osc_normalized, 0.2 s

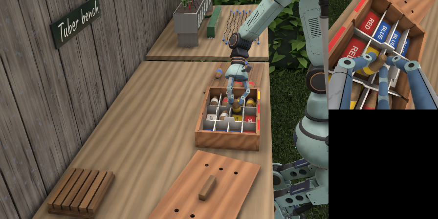R 281 155 108, -7 67 -74, 98 19 8, 21, tips 0 -24 148, 8 8 146, -17 10 148. Base. Camera -30 1434 846, 38 -77 -50, -91 -40 -9

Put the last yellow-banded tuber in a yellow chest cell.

[-0.006, -0.031, -0.051, -0.154, -0.063, 0.042, 0.92, 0.000, 0.000, 0.000, 0.000, 0.000, 0.000, 0.000, 0.000, 0.000, 0.000, 0.000, 0.000]
